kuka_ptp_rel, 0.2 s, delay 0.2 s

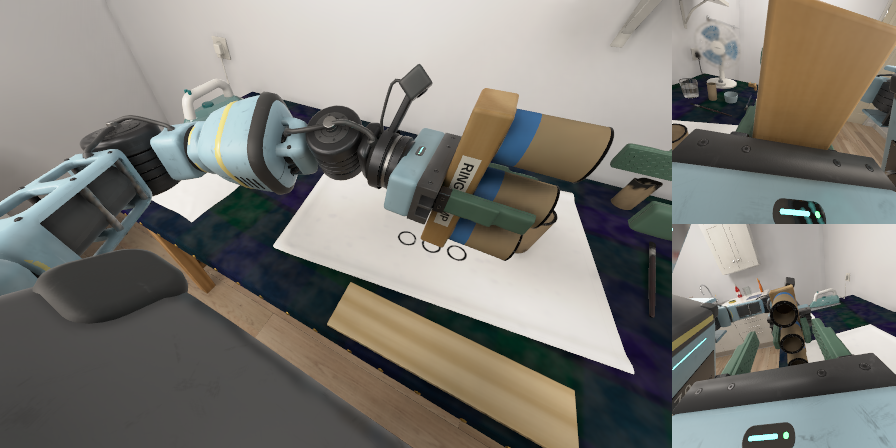R joints 114 62 -72 118 -15 37 -69, 449 -92 1118, -1 100 -1, 100 1 -2, 75. L joints 109 44 -76 118 -32 20 -63, 453 -28 1068, 0 -100 0, -100 0 -1, 50. Torso joints 343. Base. Head 30 49. Camera 203 40 1241, 57 33 -75, 50 -87 0

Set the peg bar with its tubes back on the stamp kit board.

R: PTP_REL {A1 0.09, A2 -0.09, A3 -0.07, A4 0.01, A5 -0.09, A6 -0.10, A7 0.10}
L: PTP_REL {A1 -0.11, A2 0.09, A3 0.11, A4 0.02, A5 0.05, A6 0.08, A7 -0.08}
L: GRIP(39.7)
SET_base({forward -3.3, left 14.2, turn_left 0.34})
